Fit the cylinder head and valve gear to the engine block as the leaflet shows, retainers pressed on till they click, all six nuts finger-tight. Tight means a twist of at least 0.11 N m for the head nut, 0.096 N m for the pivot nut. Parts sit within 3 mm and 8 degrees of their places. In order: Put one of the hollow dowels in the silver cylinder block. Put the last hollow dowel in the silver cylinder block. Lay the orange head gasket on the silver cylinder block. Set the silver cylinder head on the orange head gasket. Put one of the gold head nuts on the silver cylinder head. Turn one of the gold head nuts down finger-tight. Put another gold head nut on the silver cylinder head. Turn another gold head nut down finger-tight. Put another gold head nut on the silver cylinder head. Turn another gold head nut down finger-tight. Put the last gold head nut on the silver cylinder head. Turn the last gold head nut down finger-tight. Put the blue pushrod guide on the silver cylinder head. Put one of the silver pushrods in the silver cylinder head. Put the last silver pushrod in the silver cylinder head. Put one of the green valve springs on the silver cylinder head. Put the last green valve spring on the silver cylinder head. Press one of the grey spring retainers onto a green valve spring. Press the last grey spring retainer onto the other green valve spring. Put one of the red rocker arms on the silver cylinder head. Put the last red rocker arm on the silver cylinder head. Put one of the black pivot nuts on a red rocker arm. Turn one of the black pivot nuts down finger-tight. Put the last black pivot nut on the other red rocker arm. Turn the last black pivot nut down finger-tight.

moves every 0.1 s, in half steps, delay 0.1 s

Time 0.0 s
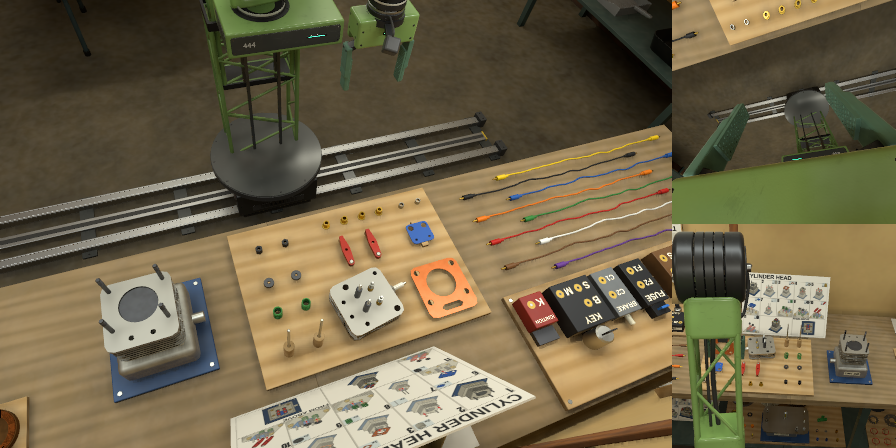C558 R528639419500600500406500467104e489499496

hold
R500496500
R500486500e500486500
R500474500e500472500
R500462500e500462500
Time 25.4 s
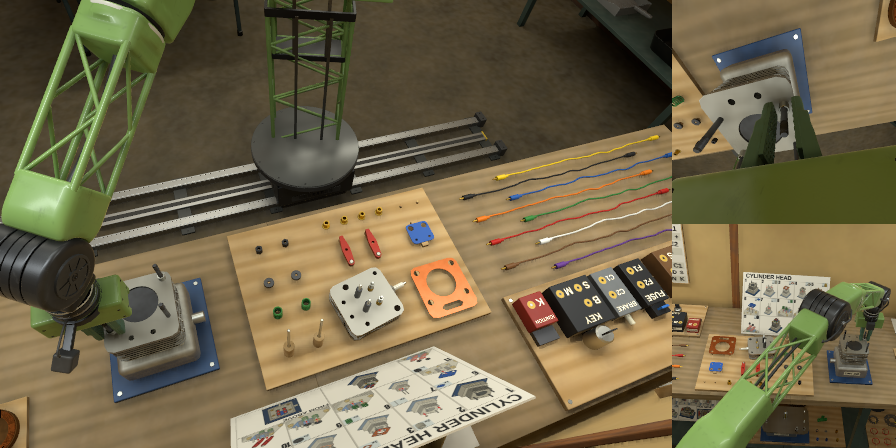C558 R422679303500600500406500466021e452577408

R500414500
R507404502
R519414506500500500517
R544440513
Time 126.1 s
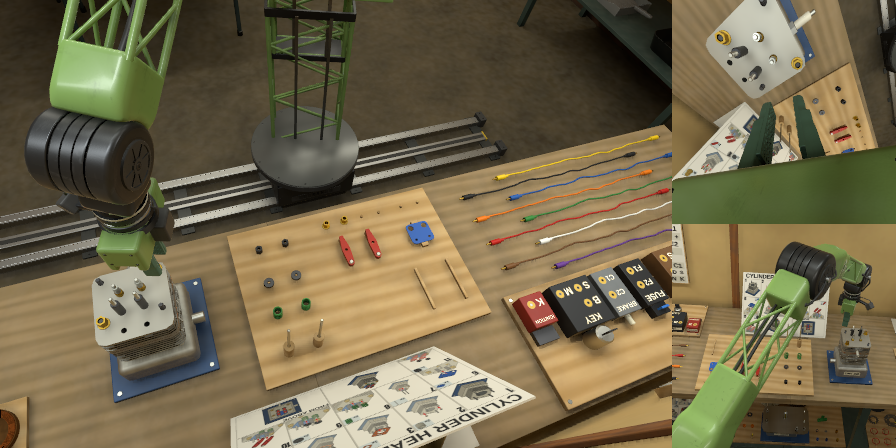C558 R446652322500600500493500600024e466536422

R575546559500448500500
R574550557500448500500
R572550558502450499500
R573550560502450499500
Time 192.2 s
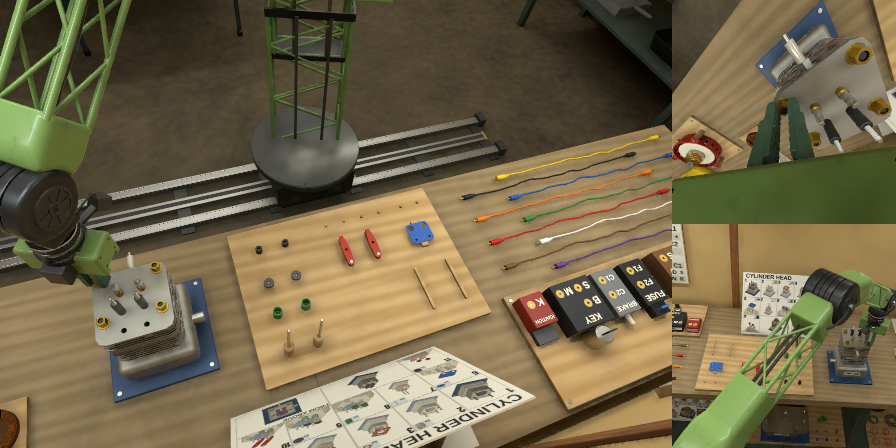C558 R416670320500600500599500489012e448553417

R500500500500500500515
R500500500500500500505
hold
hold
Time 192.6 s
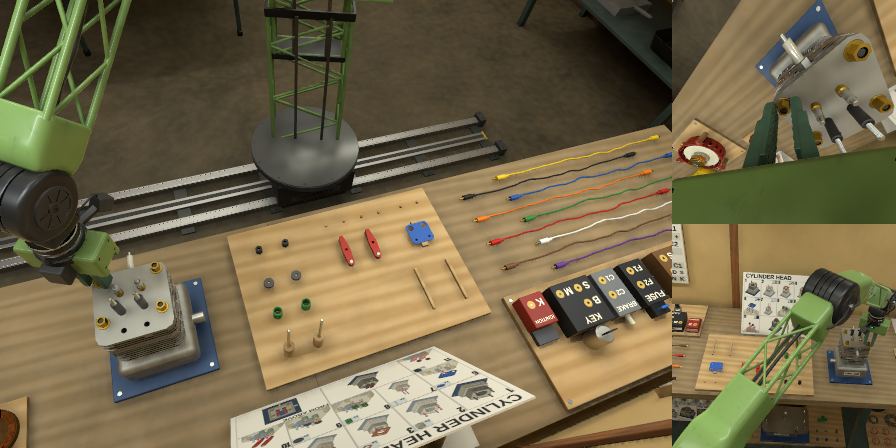C558 R416670320500600500599500488017e448553417

R500500500500498500500
R500500500500472500500
R500500500500440500500
R500500500500422500500
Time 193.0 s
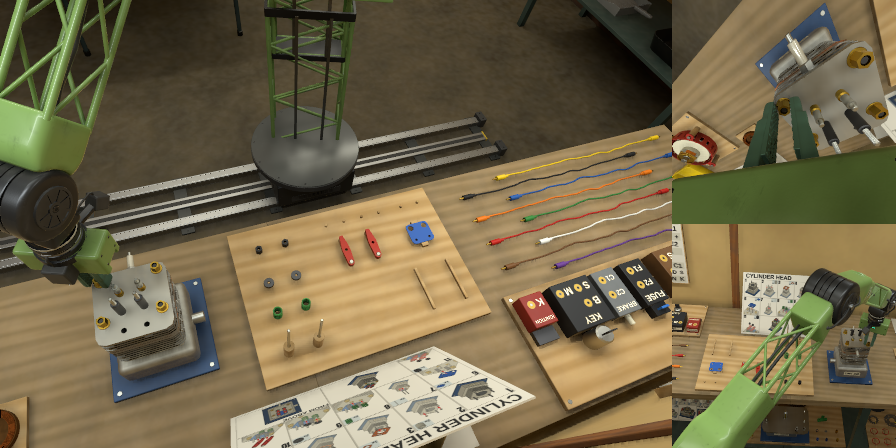C558 R416670320500600500600500503017e448553417

R500500500500418500500
R500500500500418500500
R500500500500420500500
R500500500500420500500
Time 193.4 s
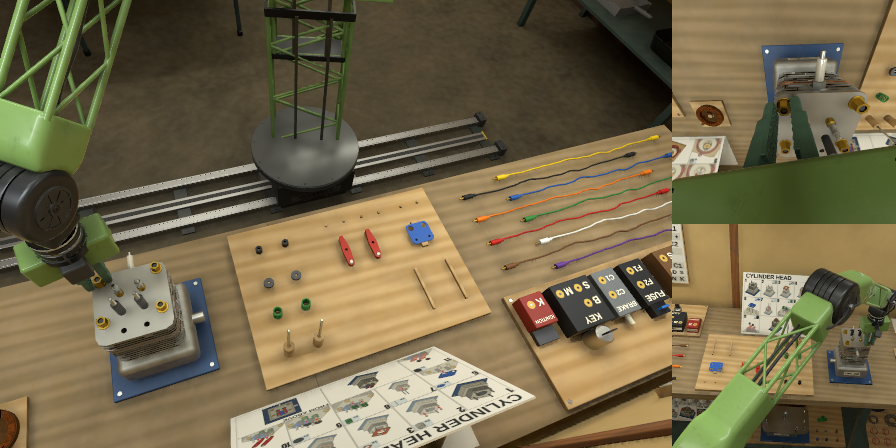C558 R416670320500600500580500560017e448553417

R500500500500418500500
R500500500500418500500
R500500500500418500500
R500500500500418500500
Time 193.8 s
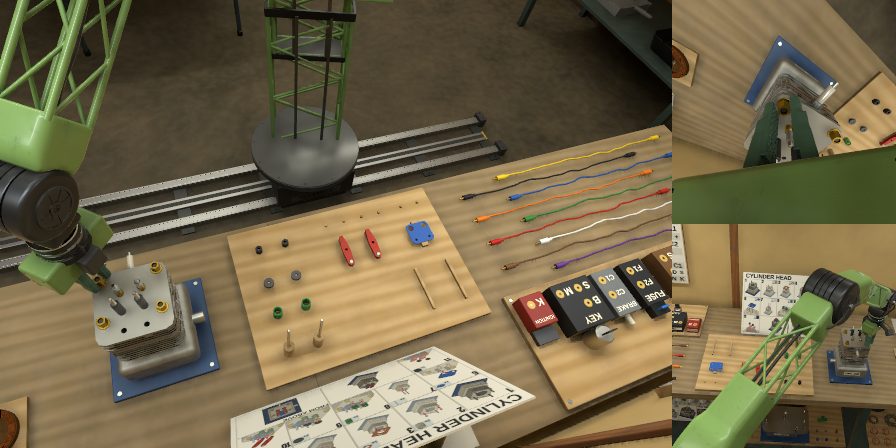C558 R416670320500600500530500595017e448553417

R500500500500420500500
R500500500500420500500
R500500500500418500500
R500500500500418500500
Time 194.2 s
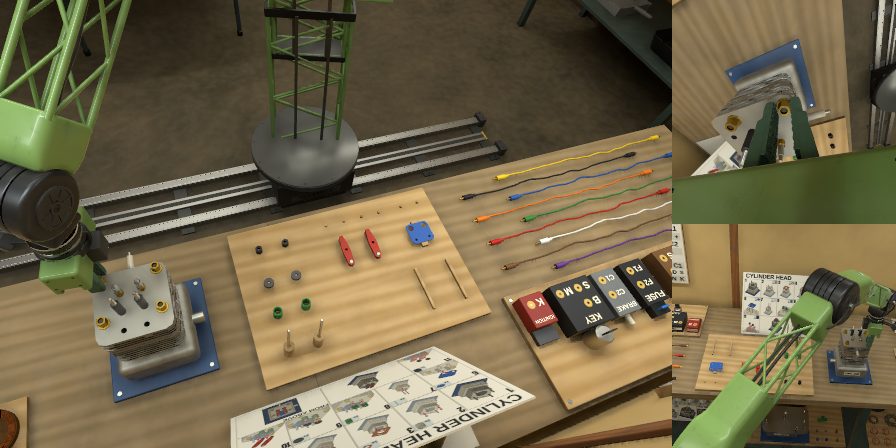C558 R416670320500600500469500595017e448553417

R500500500500418500500
R500500500500418500500
R500500500502420499500
R500500500502420499500
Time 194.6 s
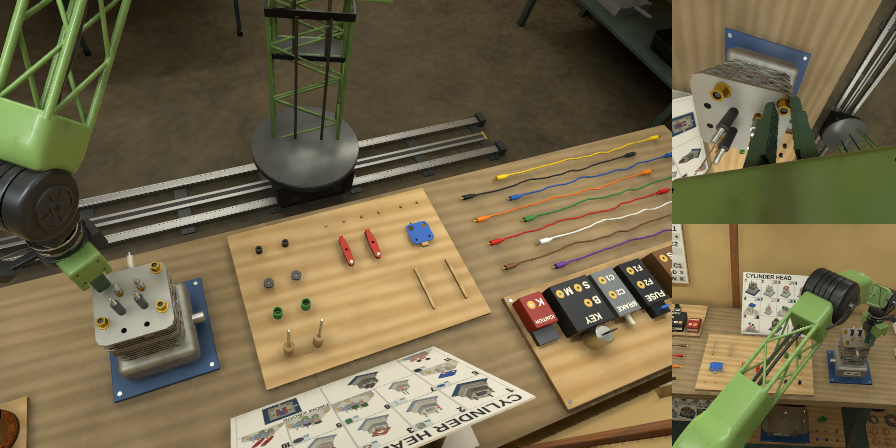C558 R416670320500600500419500559017e448553417

R500500500500418500500
R500500500500418500500
R500500500500418500500
R500500500500418500500
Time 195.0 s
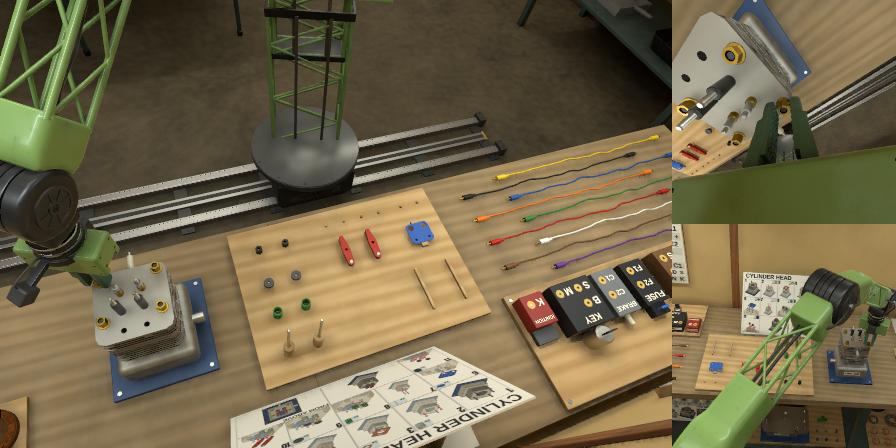C558 R416670320500600500400500502017e448553417

R500498500500420500500
R500498500500420500500
R500502500500418500500
R500500500500420500500
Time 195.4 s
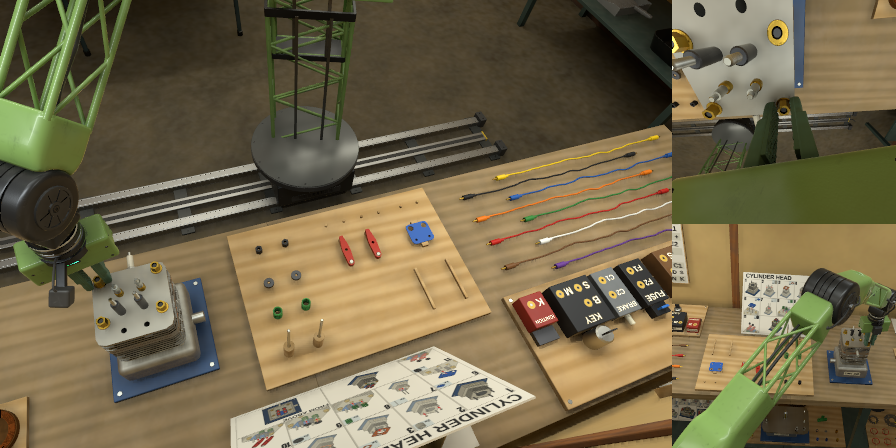C558 R416670320500600500418500443017e448553417

R500500500500446500500
hold
hold
R500498500500500500500
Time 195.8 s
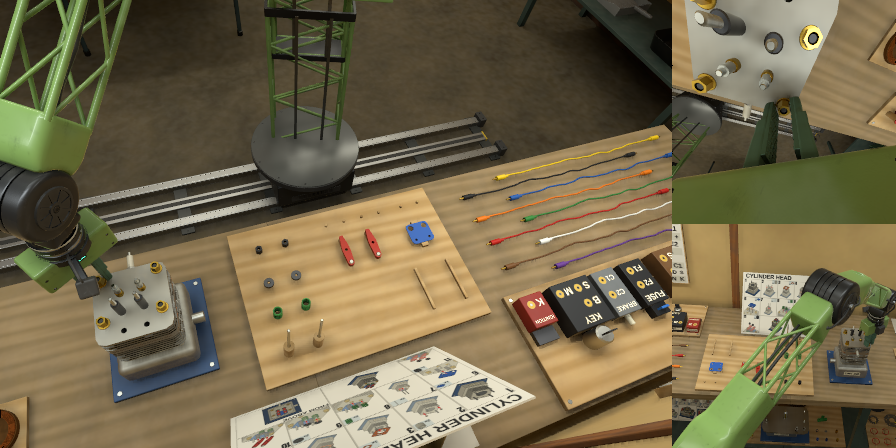C558 R416670320500600500440500420017e448553417

hold
R500500500500500500483
hold
hold
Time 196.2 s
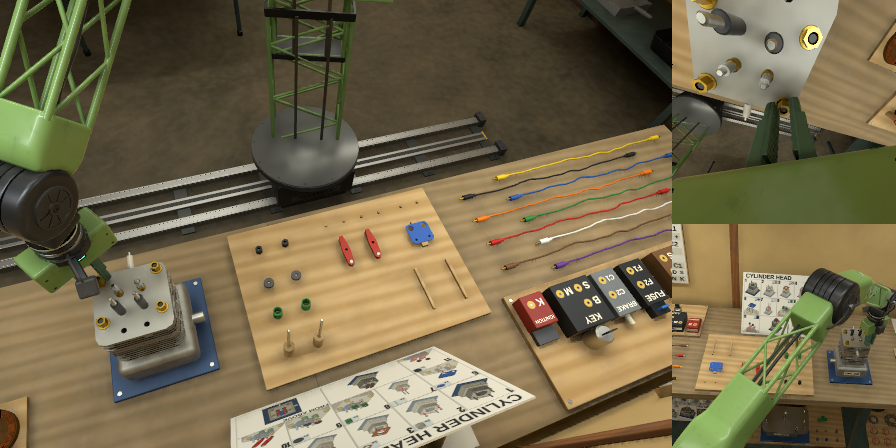C558 R416670320500600500440500420013e448553417

hold
R500500500500502500500
R500500500500528500500
R500500500500562500500
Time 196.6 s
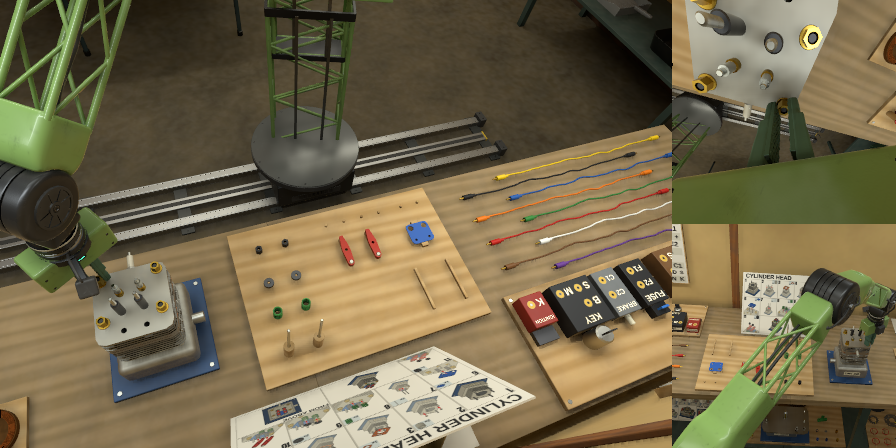C558 R416670320500600500437500422012e448553417

R500500500500578500500
R500500500500580500500
R500500500500580500500
R500500500500582500500
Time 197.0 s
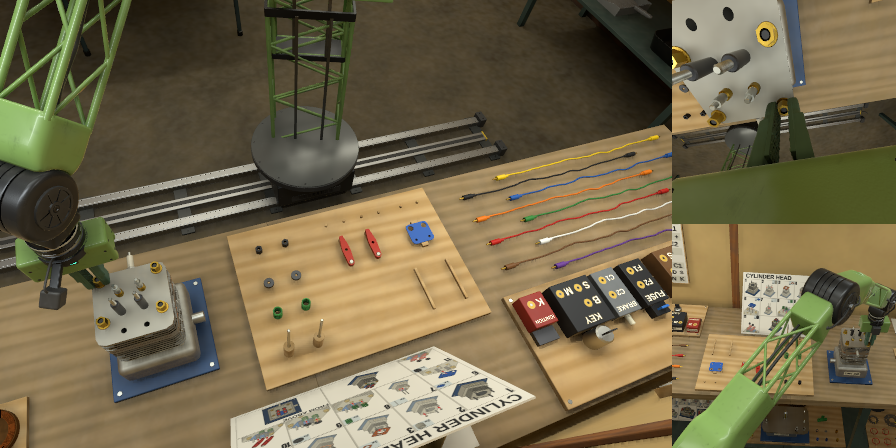C558 R416670320500600500405500469012e448553417

R500500500500582500500
R500500500500582500500
R500500500500582500500
R500500500500580500500
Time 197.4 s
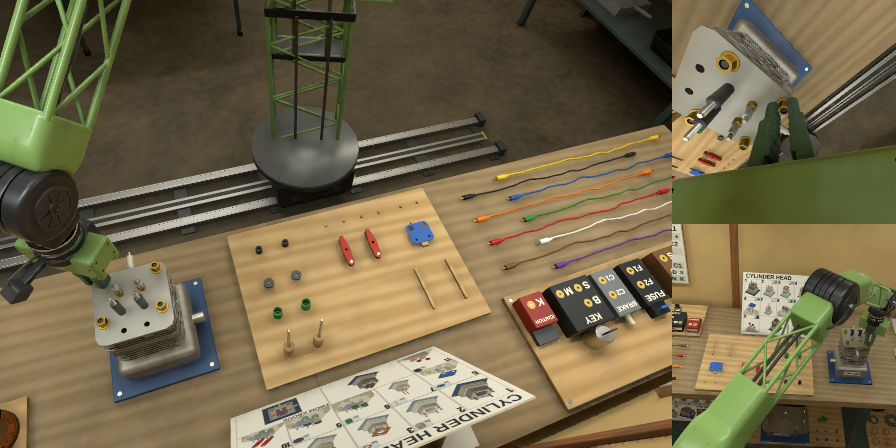C558 R416670320500600500405500531012e448553417

R500500500500580500500
R500500500500582500500
R500500500500582500500
R500500500500582500500
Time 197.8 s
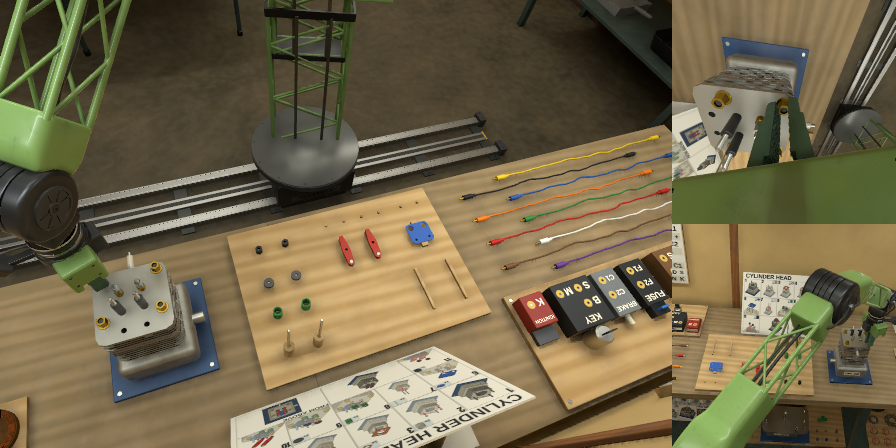C558 R416670320500600500440500580012e448553417

R500500500500582500500
R500500500500580500500
R500500500500580500500
R500500500500582500500
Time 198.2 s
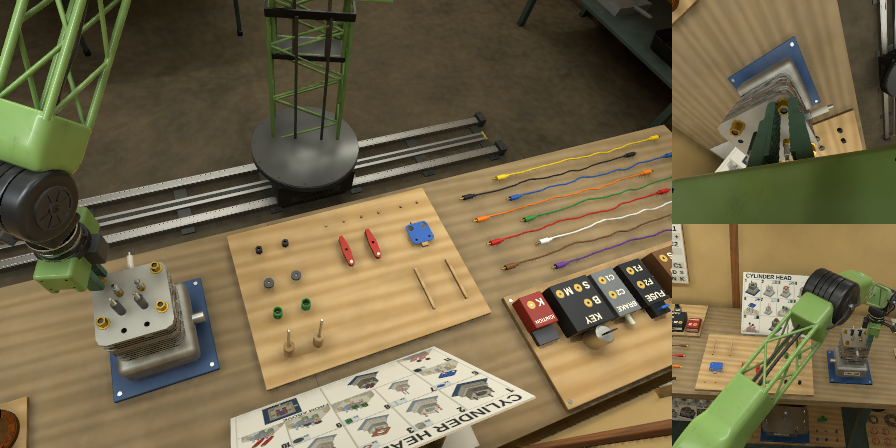C558 R416670320500600500497500600012e448553417

R500500500500582500500
R500500500500572500500
R500500500500542500500
hold
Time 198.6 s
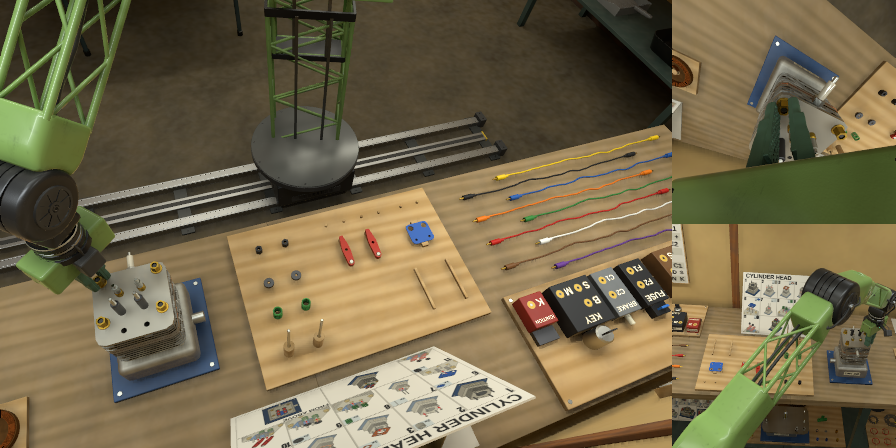C558 R416670320500600500549500587013e448553417

hold
R500502500500502500515
R500502500500502500505
hold
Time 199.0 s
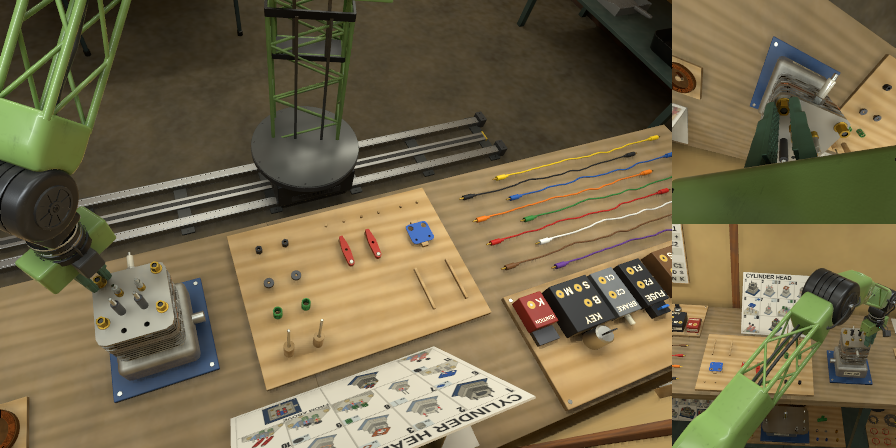C558 R416671320500600500552500586020e448553417

hold
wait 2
R500484500
R500466500
R500440500500498500500
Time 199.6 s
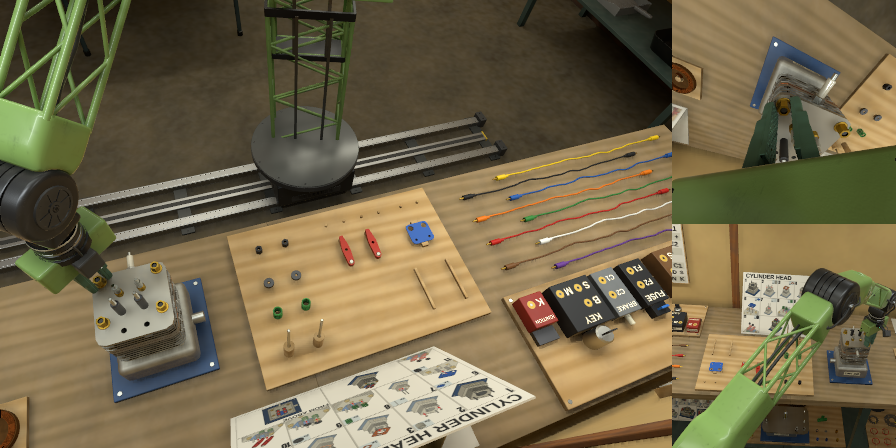C558 R416670320500600500552500585018e448552418

R505424503500496500540
R523426507500490500540
R546442516500480500540
R571470523500468500540
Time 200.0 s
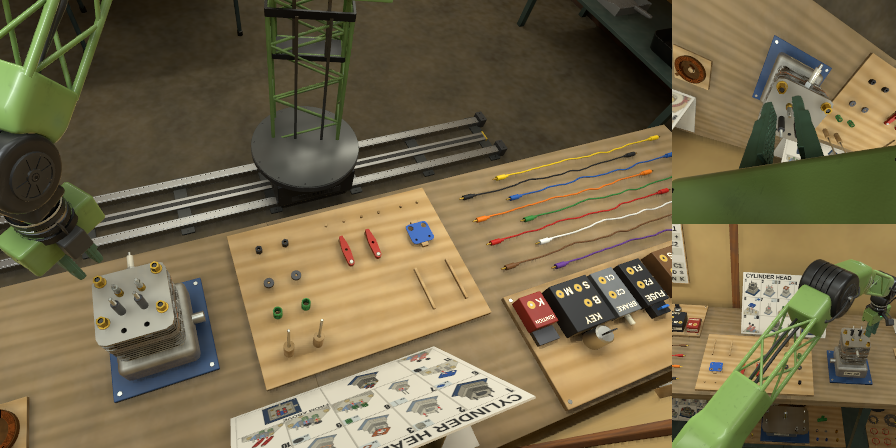C558 R418655321500600499549500587028e450544421

R589492532502458499500
R597510533503456501500
R597526533500456500500
R596534533500456500500
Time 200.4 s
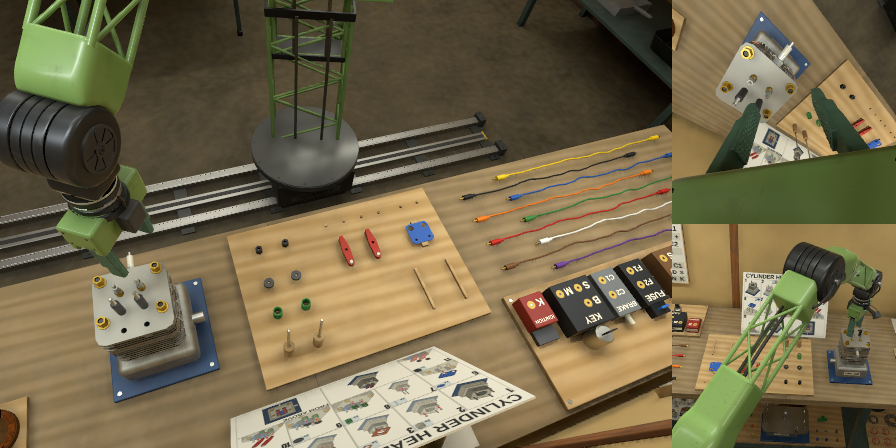C558 R439653328500600500518500598068e464531425

R594536534500456500500
R597536531502456499500
R595536532502456499500
R593538532500456500500
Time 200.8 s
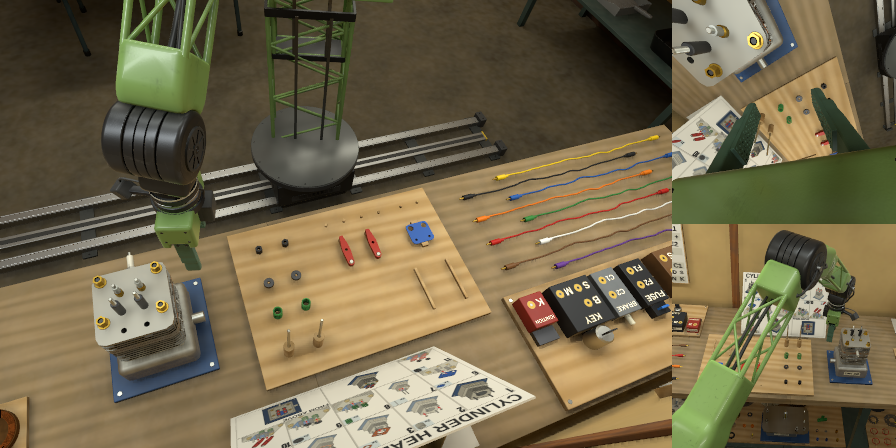C558 R457660334500600500488500599068e473527425

R593538532500456500500
R595536532500458500500
R595536532502458499500
R596536533501456497500
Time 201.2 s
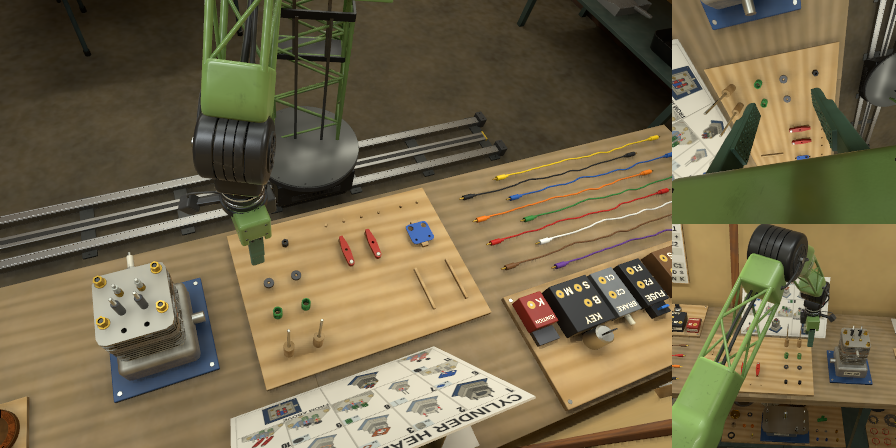C558 R478668341499600500456500590068e485525425

R593538532499456498500
R593538532500456500500
R595538532500456500500
R595538532500458500500
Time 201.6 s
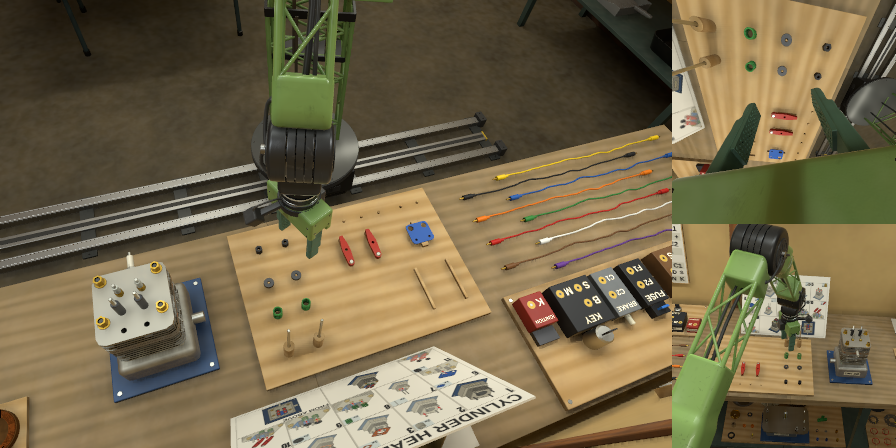C558 R498676348500600500429500570068e498526424

R593536532500458500500
R595536532502456499500
R595538532502456499500
R594540534500456500500
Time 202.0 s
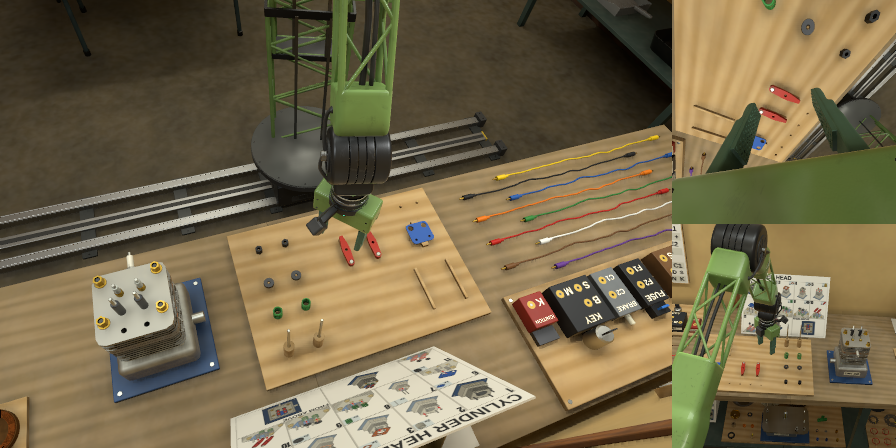C558 R519684355500600500410500543068e512528424

R593538532500456500500
R595536532499458498500
R595538532499458498500
R593538532500456500500
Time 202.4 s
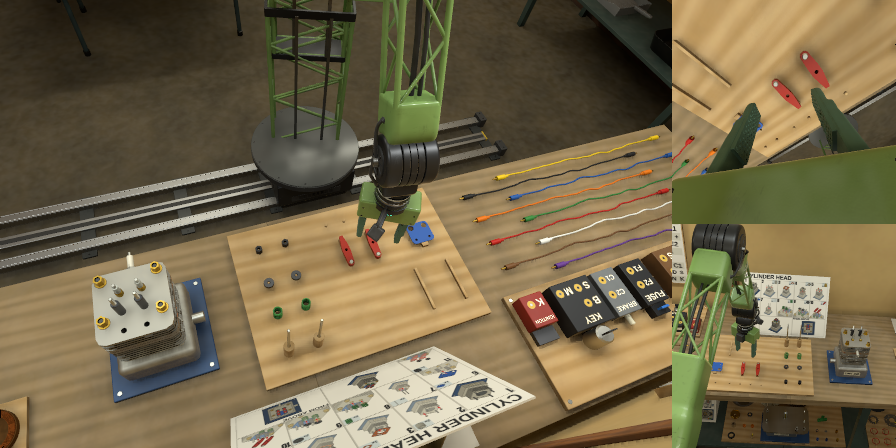C558 R540693362500600500401500511068e527532423

R593538532500456500500
R588540530500460500500
R577542527500466500500
R554536518502476499500
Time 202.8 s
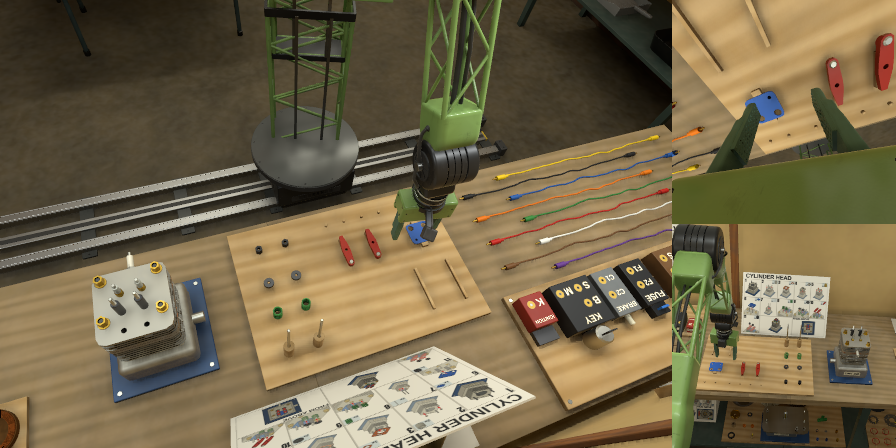C558 R560701369500600500402500479068e543538424

R533524510502484499500
R515512506
hold
hold
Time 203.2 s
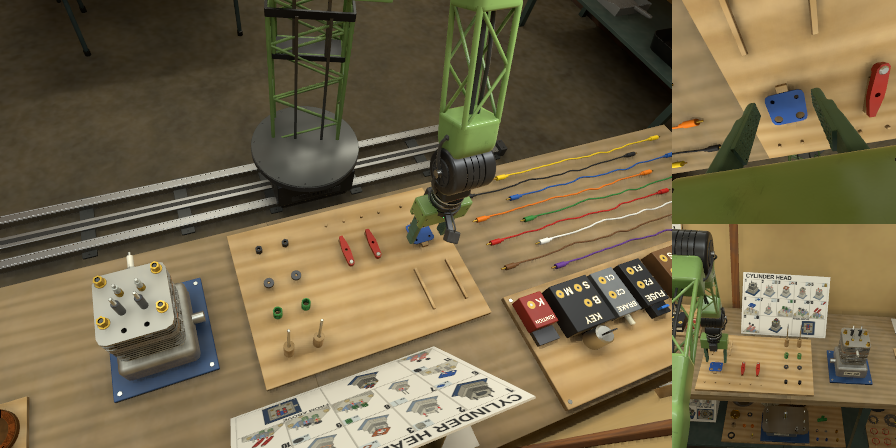C558 R568707372500600500406500466068e550543424

hold
hold
R499510498
R497520499
R499524498
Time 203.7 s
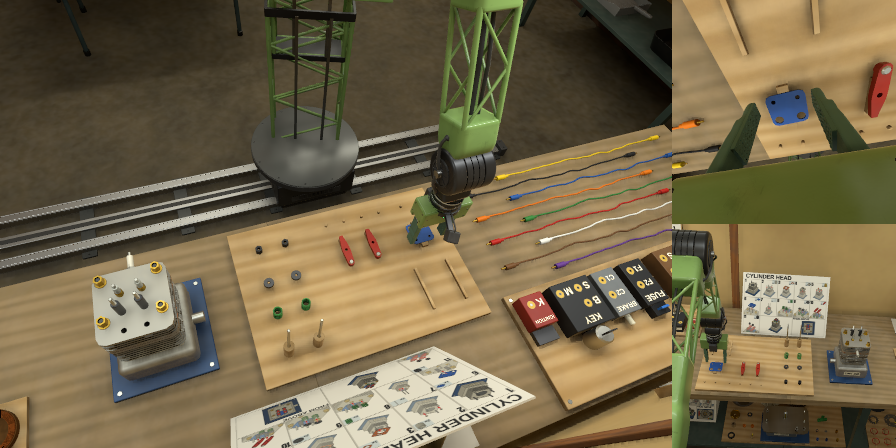C558 R568708372500600500406500466068e550543423

R500520500
R500512500
R500506500
hold
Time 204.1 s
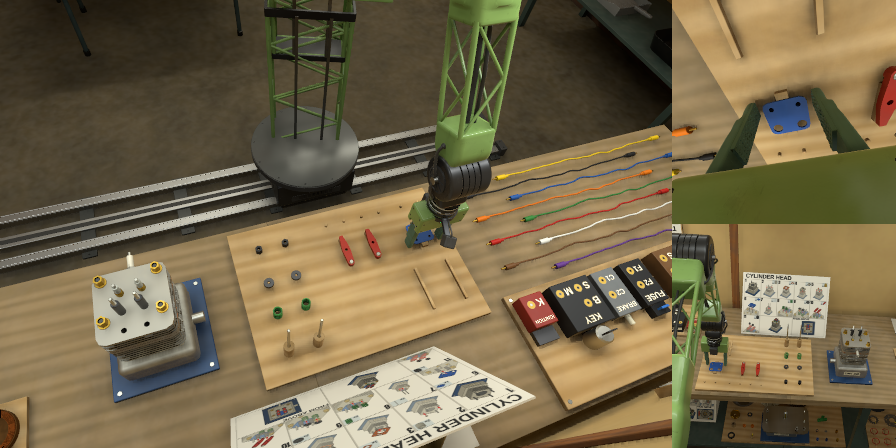C558 R568712372500600501406500466068e550547422

R501500502498500501460
R500500500500500500460
R500500500500500500460
R500500500500500500460
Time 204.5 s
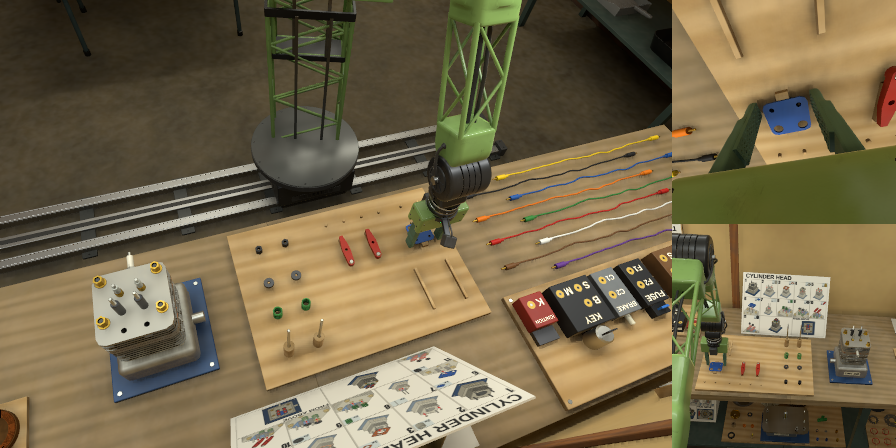C558 R568712372500600500406500466058e550546422

R500500500500500500490
R500500500500500500490
R500500500500500500490
R500500500
hold
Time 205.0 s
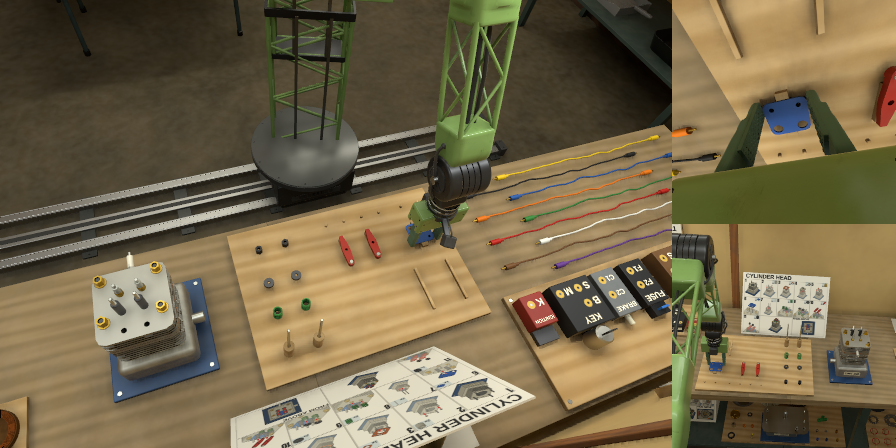C558 R568712372500600500406500466055e550546422

hold
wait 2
R497488499
R492474496
R472466486
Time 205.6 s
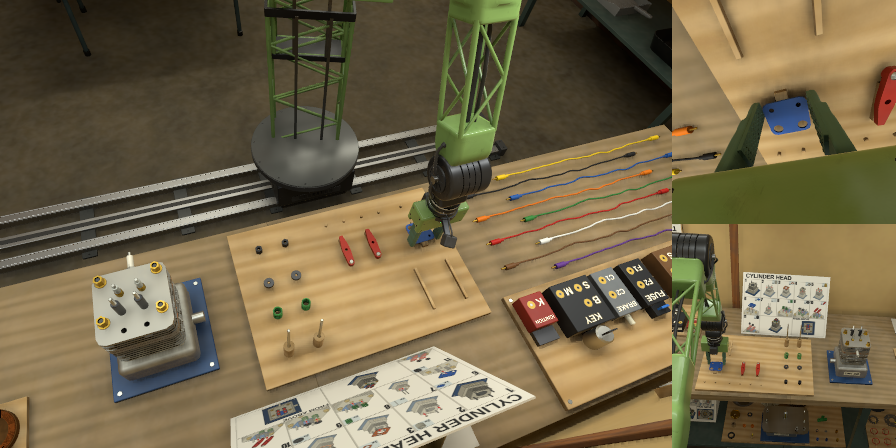C558 R568711372500600500406500466055e550546422

R451466474
R430464462
R418460458
R413458455
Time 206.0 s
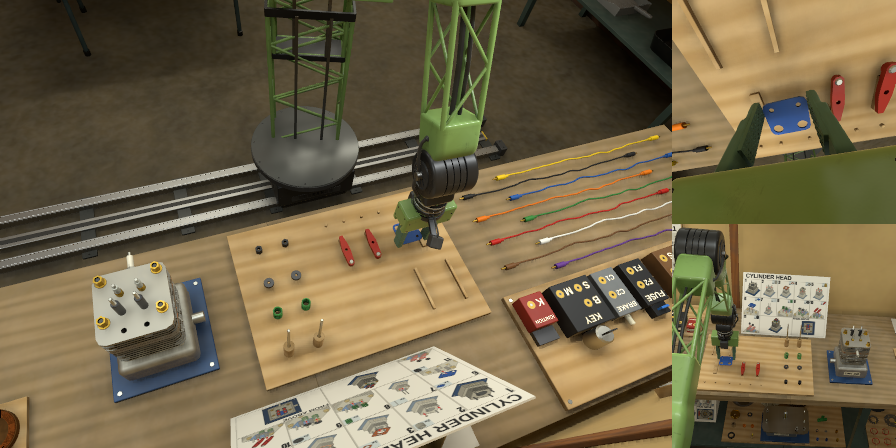C558 R554702364500600500406500466055e538539422

R413460455
R413460455
R413460453
R413460453
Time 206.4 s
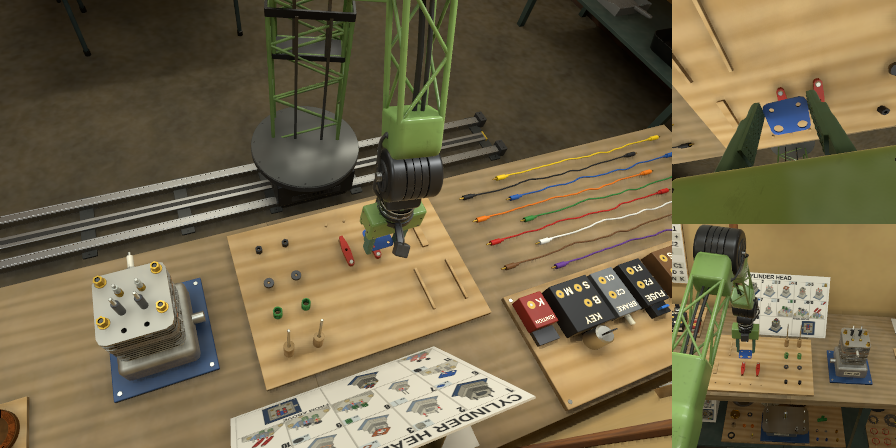C558 R537694356500600500406500466055e527536421

R413460455
R415460455
R413460455
R413460453
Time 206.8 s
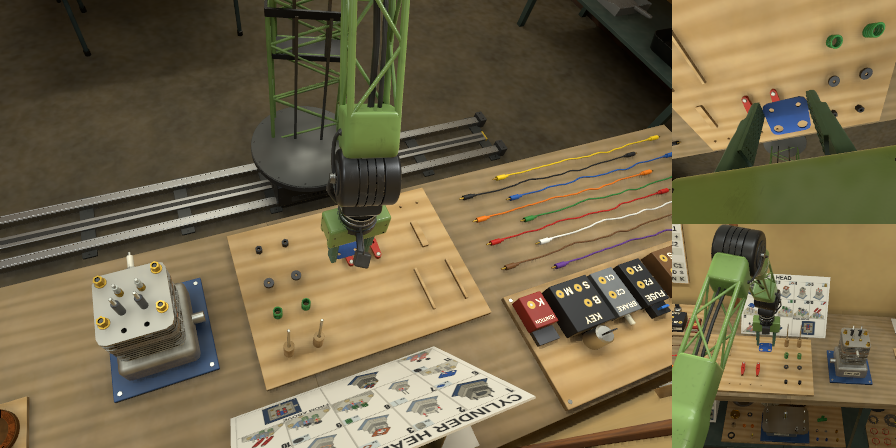C558 R516684344500600500406500466055e509534420

R413460453
R415462455
R415462455
R413460455
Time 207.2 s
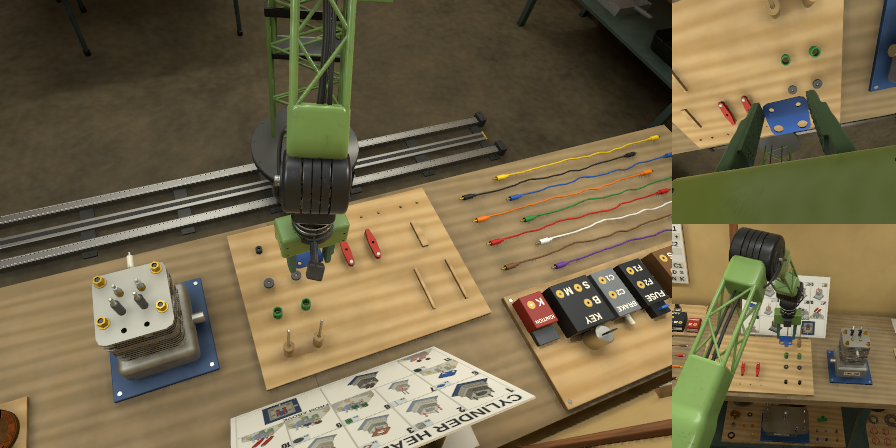C558 R499676335500600500406500466055e500534419

R413460455
R413460455
R415462453
R413462453
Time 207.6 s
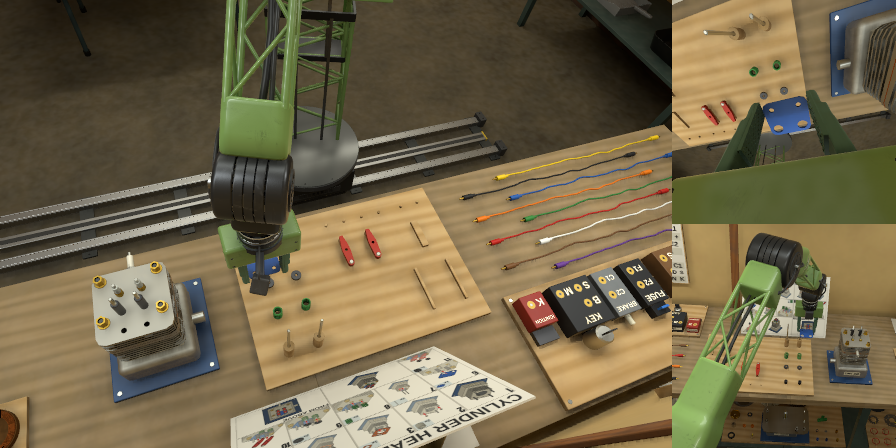C558 R478666324500600500406500466055e485537418

R413462455
R413462455
R413462453
R412470451
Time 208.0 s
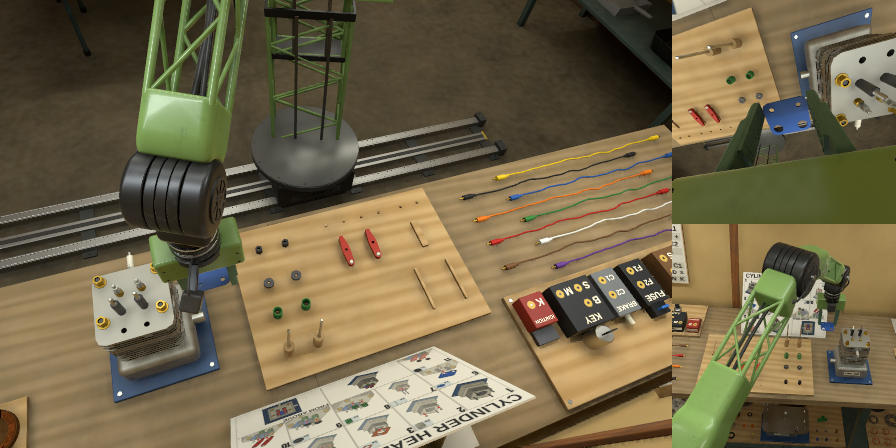C558 R461659315500600500406500466055e477541417

R410480452
R413490453
R418498458
R441502469
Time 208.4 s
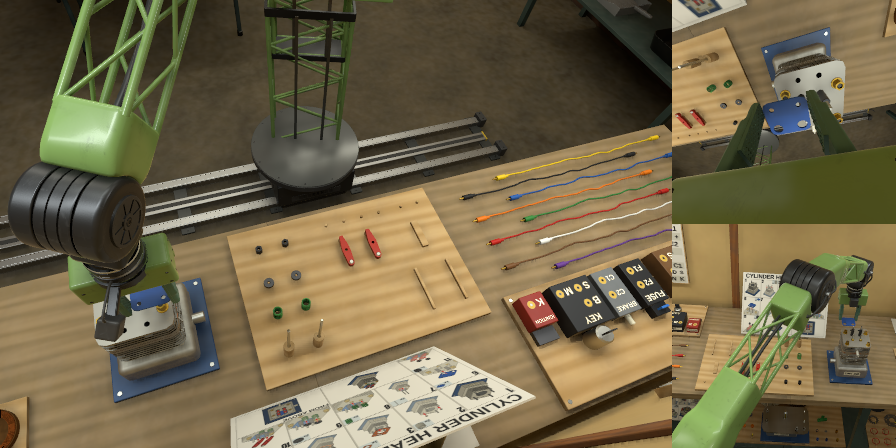C558 R442655305500600501406500466055e466553413

R462502481
R484498491
hold
hold
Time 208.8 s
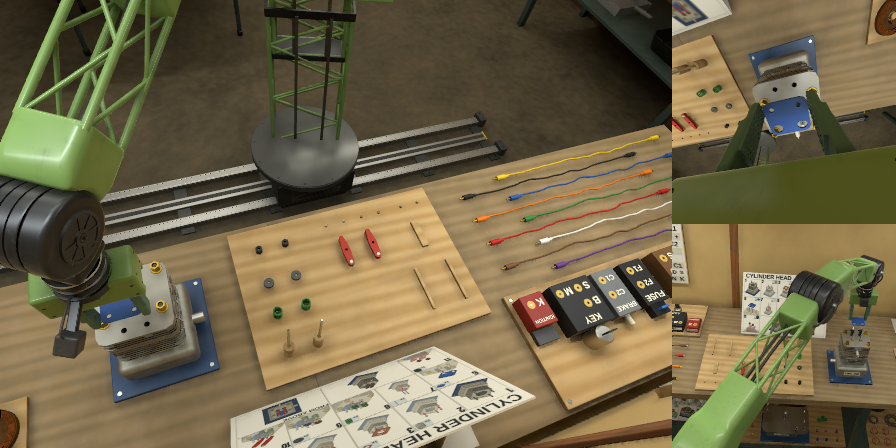C558 R435655301500600500406500466055e460562410

hold
R500508500
R500516500
R500520500
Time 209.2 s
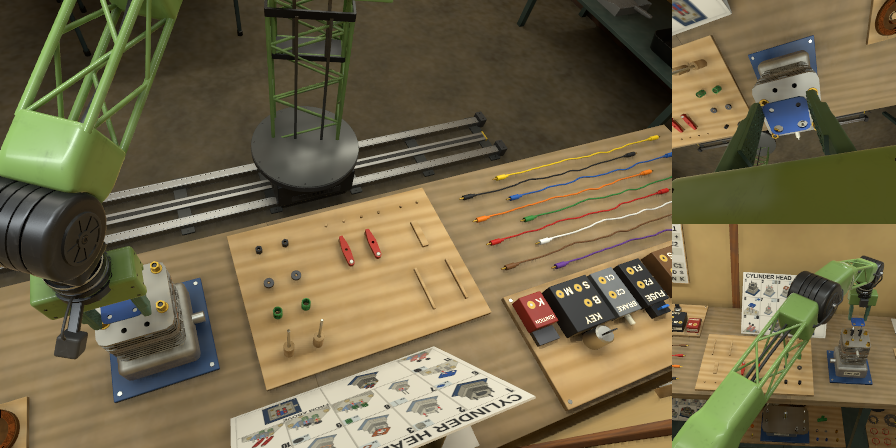C558 R435656301500600500406500466055e460562410

R500518500
R500518500
R500518500
R500514500
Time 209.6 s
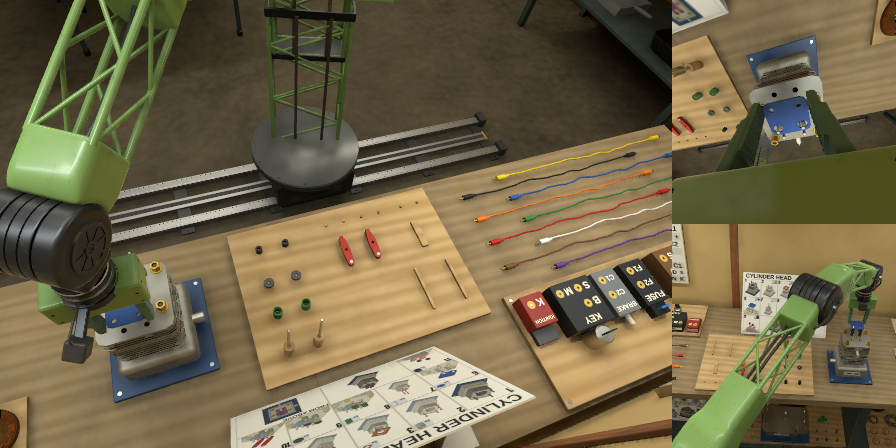C558 R435660301500600500406500466055e460564409

R500512500
R500510500
R500510500
hold
